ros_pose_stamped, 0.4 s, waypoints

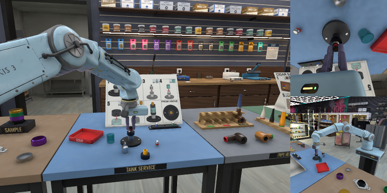R 672 -327 72, 1 1 -100, 2 100 1, 13. Camera -24 -281 348, 97 -16 -20, -16 -99 1
pose: {position: {x: 0.6723, y: -0.3268, z: 0.0723}, orientation: {x: 0.008, y: 1.000, z: 0.004, w: 0.003}}
gripper: {position: 0.0130}

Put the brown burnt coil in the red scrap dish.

pose: {position: {x: 0.6841, y: -0.2942, z: 0.0930}, orientation: {x: 0.013, y: 1.000, z: 0.003, w: 0.001}}
gripper: {position: 0.0093}
